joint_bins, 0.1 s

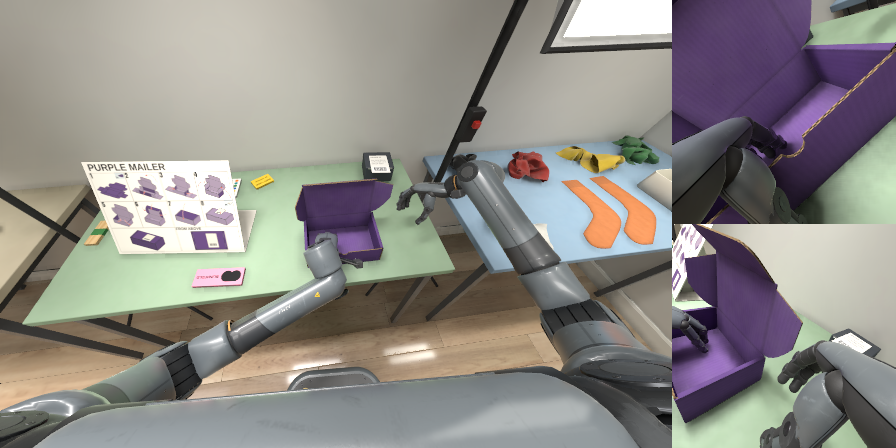R joints 17 44 -8 94 76 -73 -11, 571 -274 122, -20 31 -93, 85 53 0, 56, tips 17 11 124, 27 83 125, 6 83 125, -16 83 121. L joints 17 18 -59 99 -11 -73 64, 493 -15 17, 4 0 -100, -100 7 -4, 94, tips 17 9 123, 29 -102 125, 6 -101 124, -18 -103 121. Torso joints 654. Base. Head -4 52. Camera 122 -5 662, 62 -4 -79, -7 -100 0

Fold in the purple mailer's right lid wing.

135 125 126 119 127 130 131 164 128 128 128 128 128 128 128 128 128 128 128 128 128 128 128 127 128 128 128 255 128 128 128 128 128 128 128 127 128 128 128 128 128 128 128 128 128 128
